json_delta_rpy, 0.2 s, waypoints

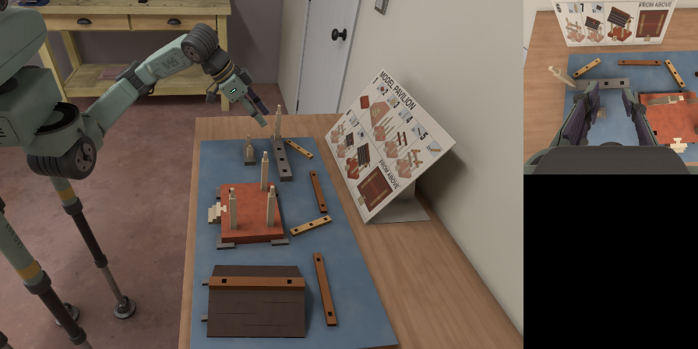R 714 118 204, 61 -3 -79, -4 -100 1, 38. Base. Camera 614 -676 670, 11 76 -65, 99 -11 3

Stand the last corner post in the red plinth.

{"arm": {"position": {"x": 16.1, "y": 48.1, "z": -16.2}, "rotation": {"roll": 0.5, "pitch": 0.2, "yaw": -0.4}}, "base": {"forward": 0.1, "left": 0.0, "turn_left": 0.0}}
